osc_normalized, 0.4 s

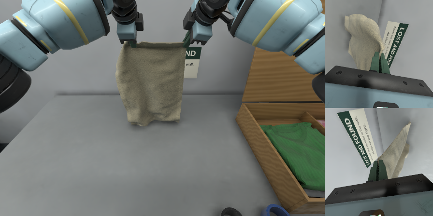R 706 -84 441, 60 26 -76, -78 -2 -63, 3. L 709 103 440, 62 1 -78, 78 2 62, 3. Base. Head 0 40. Camera 152 0 604, 77 0 -64, 0 -100 0

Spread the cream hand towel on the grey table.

[-0.191, -0.003, -0.231, -0.006, 0.072, -0.012, 0.90, -0.192, -0.002, -0.227, -0.003, 0.072, 0.000, 0.91, 0.000, 0.000, 0.000, 0.000, 0.000]
